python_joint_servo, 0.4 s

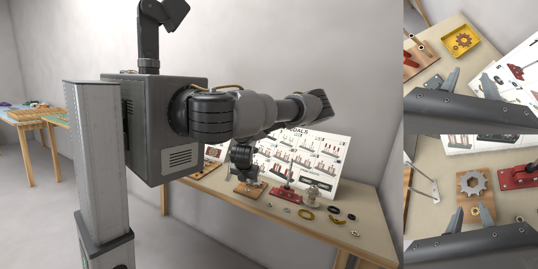R joints 94 14 -125 135 -65 -58 6, 448 -117 63, 57 22 -79, 35 -94 0, 36. L joints 117 69 -123 111 -81 -32 2, 503 595 188, 38 49 -78, 79 -62 0, 50. Torso joints 772. Base. Camera -235 -571 488, 64 72 -27, 76 -65 5
right.servo_j([1.637, 0.253, -2.185, 2.353, -1.143, -1.017, 0.105])
right.gripper.move(0.036)
left.servo_j([2.050, 1.201, -2.150, 1.936, -1.415, -0.564, 0.038])
left.gripper.move(0.050)
torso.move(0.772)
base.move(0.000, 0.000, 0.000)

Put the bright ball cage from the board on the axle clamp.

right.servo_j([1.637, 0.252, -2.185, 2.351, -1.144, -1.015, 0.107])
left.servo_j([2.033, 1.157, -2.232, 2.147, -1.338, -0.636, 0.100])
